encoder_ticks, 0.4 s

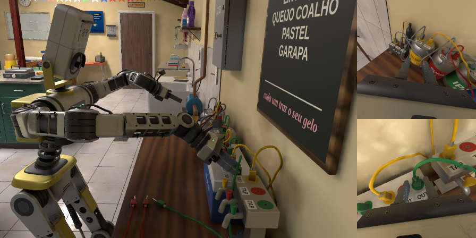R joints 102 33 -109 71 -125 49 -114, 716 -247 175, 80 -13 -58, -15 -99 0, 38. L joints 113 68 -99 132 44 -95 89, 474 328 254, 77 42 -48, 49 -87 1, 32. Torso joints 406. Base. Camera 619 -1019 553, -10 95 -28, 99 11 2
3214,2428,813,2859,626,2607,751,38,3337,2818,926,3550,2543,972,3060,32,406,0,0,2048

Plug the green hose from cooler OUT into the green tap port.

3264,2486,825,2999,673,2715,786,38,3337,2817,926,3550,2543,972,3060,32,406,0,0,2048
